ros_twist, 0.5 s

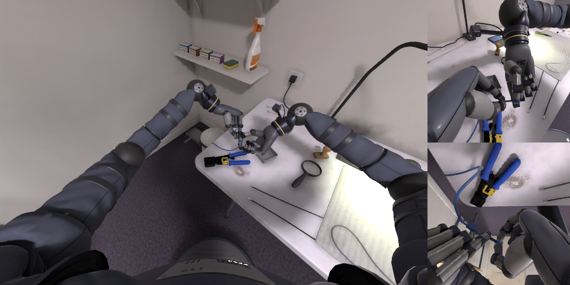R 470 -70 922, -14 99 -3, -22 -6 -97, 0, tips 17 35 106, 19 56 108, 6 45 63, -10 43 56, -22 41 51. L 506 -72 924, -60 -28 -75, -41 91 -1, 0, tips 14 -41 124, 17 -53 126, 6 -45 62, -10 -43 56, -22 -42 51. Base. Head 2 50. Camera 128 3 1324, 65 3 -76, 4 -100 0

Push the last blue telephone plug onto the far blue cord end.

right_twist: {linear: {x: 0.002, y: -0.002, z: 0.003}, angular: {x: -0.02, y: -0.01, z: 0.00}}
right_gripper: {position: 0.000}
right_thumb: {thumb_x: 0.000, thumb_y: 0.000, thumb_z: 0.000}
right_index: {index_x: 0.000, index_y: 0.000, index_z: 0.000}
right_middle: {middle_x: 0.000, middle_y: 0.000, middle_z: 0.000}
right_ring: {ring_x: 0.000, ring_y: 0.000, ring_z: 0.000}
right_little: {little_x: 0.000, little_y: 0.000, little_z: 0.000}
left_twist: {linear: {x: 0.000, y: 0.000, z: 0.000}, angular: {x: 0.00, y: 0.00, z: 0.00}}
left_gripper: {position: 0.001}
left_thumb: {thumb_x: 0.000, thumb_y: 0.000, thumb_z: 0.000}
left_index: {index_x: 0.000, index_y: 0.000, index_z: 0.000}
left_middle: {middle_x: 0.000, middle_y: 0.000, middle_z: 0.000}
left_ring: {ring_x: 0.000, ring_y: 0.000, ring_z: 0.000}
left_little: {little_x: 0.000, little_y: 0.000, little_z: 0.000}
cmd_vel: {linear: {x: 0.000, y: 0.000}, angular: {z: 0.000}}
head: {pan: 0.00, tilt: 0.00}
